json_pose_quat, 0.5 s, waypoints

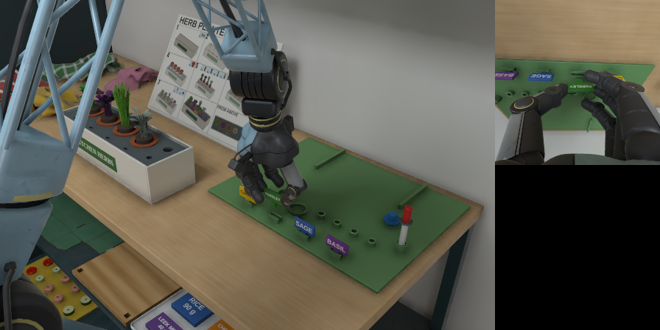R 645 -162 83, 21 -7 -98, 46 89 3, 44, tips 0 -29 175, 30 20 176, 0 39 179, -30 19 175. Base. Camera -190 -374 662, 81 27 -51, 31 -95 0
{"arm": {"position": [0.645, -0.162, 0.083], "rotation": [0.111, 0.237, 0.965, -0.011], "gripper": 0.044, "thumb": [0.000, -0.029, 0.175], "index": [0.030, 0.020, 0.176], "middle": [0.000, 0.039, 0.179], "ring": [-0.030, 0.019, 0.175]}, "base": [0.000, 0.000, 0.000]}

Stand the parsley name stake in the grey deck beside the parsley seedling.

{"arm": {"position": [0.649, -0.023, 0.163], "rotation": [0.152, 0.232, 0.961, -0.016], "gripper": 0.030, "thumb": [0.000, -0.016, 0.171], "index": [0.030, 0.019, 0.176], "middle": [0.000, 0.018, 0.174]}}
